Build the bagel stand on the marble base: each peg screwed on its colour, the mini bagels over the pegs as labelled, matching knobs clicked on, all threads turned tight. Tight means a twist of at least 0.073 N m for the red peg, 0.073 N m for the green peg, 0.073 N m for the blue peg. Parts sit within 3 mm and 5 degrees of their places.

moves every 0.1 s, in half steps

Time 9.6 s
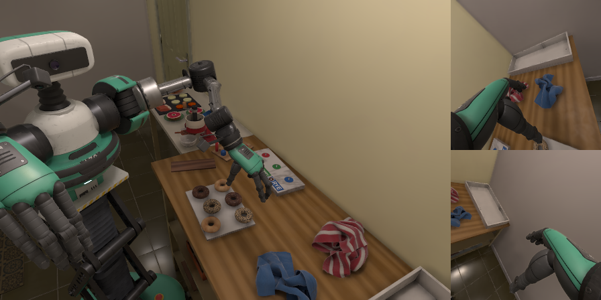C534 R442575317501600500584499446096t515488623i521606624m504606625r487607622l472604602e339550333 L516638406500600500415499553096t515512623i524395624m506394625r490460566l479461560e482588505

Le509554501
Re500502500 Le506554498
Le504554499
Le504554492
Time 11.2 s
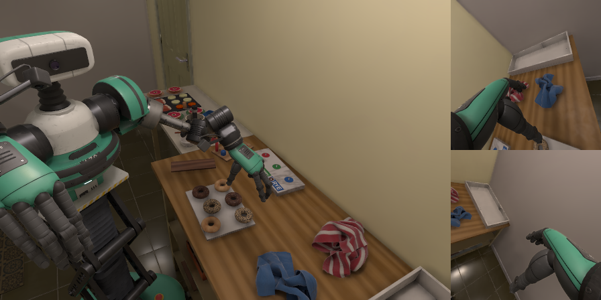C534 R442575317501600500584499446096t515488623i521606624m504606625r487607622l472604602e339550333 L516638407499600500416499554096t515512623i524395624m506394625r490460566l479461560e478640486

Le465558432
L497500499501498497500e463552428
Le461544427
Le469528445
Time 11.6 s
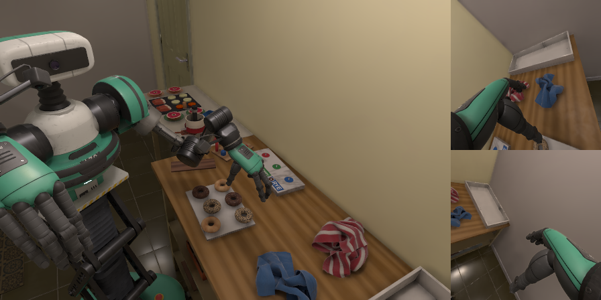C534 R442575317501600500584499446096t515488623i521606624m504606625r487607622l472604602e339550333 L516638407499600500415500553096t515512623i524395624m506394625r490460566l479461560e470651472

L500498500
hold
hold
hold
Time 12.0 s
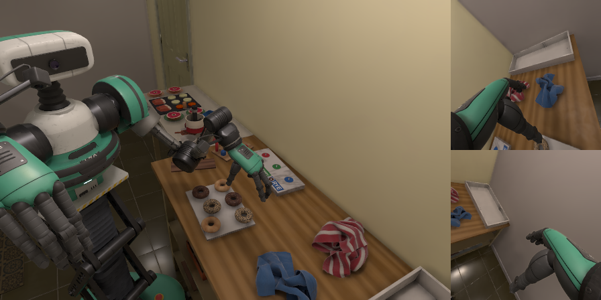C534 R442575317501600500584499446096t515488623i521606624m504606625r487607622l472604602e339550333 L516638407500600500415500553096t515512623i524395624m506394625r490460566l479461560e468652469

L511490528500490500500t500497501i500506501m500503500
L521482558500480500500t500492501i500511501m500508500
L530484585500472500500t500488501i500514501m500512500
L533492601500466500500t500489500i500512500m500512500
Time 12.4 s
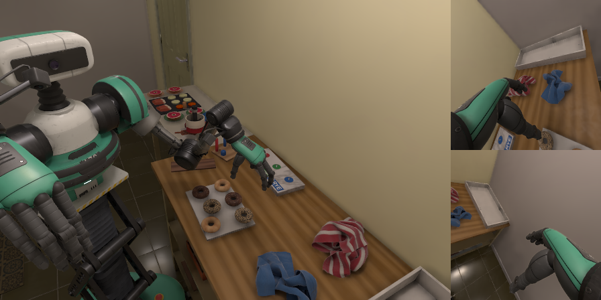C534 R442575317501600500584499446096t515488623i521606624m504606625r487607622l472604602e339550333 L520635417500600500409500542086t515505624i524405626m506401625r490460566l479461560e469652473

L532498609500464500500t500488500i500511500m500512500
L528502611500464500500t500488500i500511500m500512500e496502563
L523504608502466499500t500486500i500511500m500512500e495496575
L519506609502466499500t500488500i500511500m500512500e492492578
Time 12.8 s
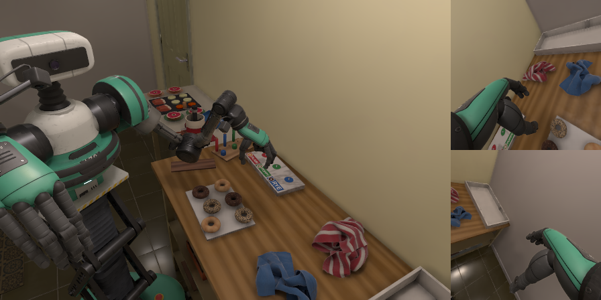C534 R442575317501600500584499446096t515488623i521606624m504606625r487607622l472604602e339550333 L526636440500600500402500518057t515490624i524419626m506416625r490460566l479461560e468652486

L516506611500464500500t500489500i500511500m500512500e485494575
L512506612500464500500t500490500i500506500m500510500e478496568
L507508611502466499500t500498500i500504500m500505500e475496563
L501508611502466499500t500497500m500503500e469498559
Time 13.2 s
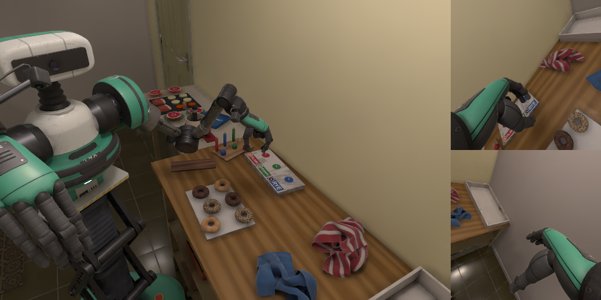C534 R442575317501600500584499446096t515488623i521606624m504606625r487607622l472604602e339550333 L529637463500600499400500492034t515478624i524429626m506429625r490460566l479461560e463652501

L497510611503464501500t500500499i500502500e466498556
L492510610503464501500t500493499i499505499m500504499r500500499l500500498e463498552
L486512610500466500500t499500500i500501500m501500500r500499500l500500499e459502547
L482512609500466500500t500494499i500503499m500503499r500500499e457506542
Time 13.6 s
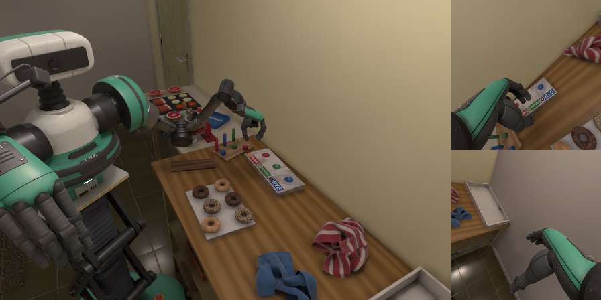C534 R442575317501600500584499446096t515488623i521606624m504606625r487607622l472604602e339550333 L528640486500600499406500467028t515475624i523433625m506431625r490460566l479461559e455652512

L476512607502464499500t500501500i500497500m500499500r500500501l500500501e455506536
L472514606503464501500i500498500e454508528
L466518606503464501500t500502501
L461520606503466501500
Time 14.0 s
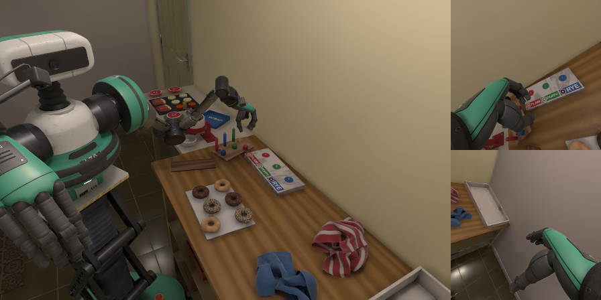C534 R442575317501600500584499446096t515488623i521606624m504606625r487607622l472604602e339550333 L522643509500600499417500444030t515476624i523431625m506431625r490460566l478461560e445654518

L458522601502466499500
L454526597500464500500
L450530597501464502500
L447534595501464502500e448516502
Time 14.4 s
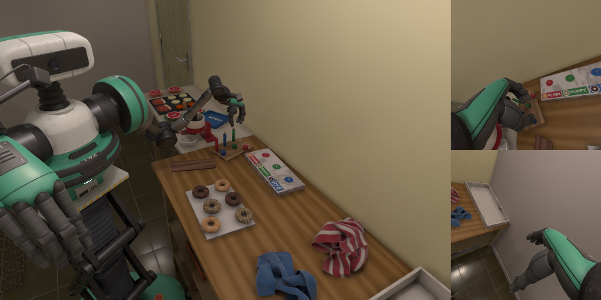C534 R442575317501600500584499446096t515488623i521606624m504606625r487607622l472604602e339550333 L514647527500600499432500427030t515476624i523431625m506431625r490460567l478461560e435658518

L446540590503464501500
L444544586503464501500
L442552580500466500500
L443560576500466500500
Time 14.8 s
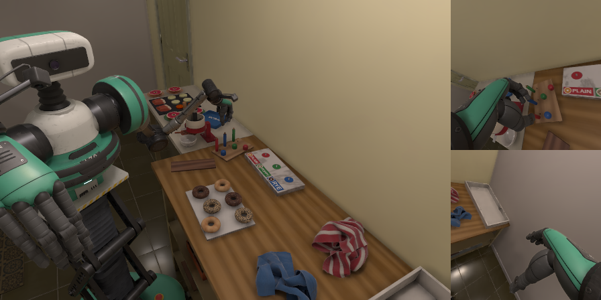C534 R442575317501600500584499446096t515488623i521606624m504606625r487607622l472604602e339550333 L501657548500600499455499410030t515476624i523431625m506431625r490460567l478461560e425662517

L448572566502466499500
L457580554503466501500e454516477
L470580535501472502500e463514478
L485570518500482500500
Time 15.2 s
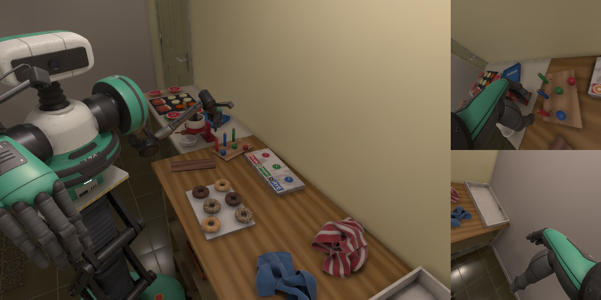C534 R442575317501600500584499446096t515488623i521606624m504606625r487607622l472604602e339550333 L492673560500600499478499403030t515476624i523431625m506431625r490460567l478461560e416665512

L494542506
hold
hold
L499500498501498502500
